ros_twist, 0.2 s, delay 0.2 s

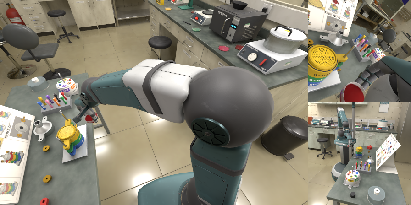R 423 369 937, 1 0 -100, 72 69 1, 49, tips 15 12 124, 21 76 126, 4 76 125. Base. Head -10 48. Camera 18 160 1427, 66 -12 -74, -17 -98 0

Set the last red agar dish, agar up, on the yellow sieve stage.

twist: {linear: {x: -0.062, y: 0.127, z: 0.053}, angular: {x: -0.01, y: 0.04, z: 0.26}}
gripper: {position: 0.035}
thumb: {thumb_x: 0.000, thumb_y: 0.000, thumb_z: 0.000}
index: {index_x: 0.000, index_y: 0.000, index_z: 0.000}
middle: {middle_x: 0.000, middle_y: 0.000, middle_z: 0.000}
cmd_vel: {linear: {x: 0.000, y: 0.000}, angular: {z: 0.00}}
head: {pan: 0.00, tilt: 0.00}
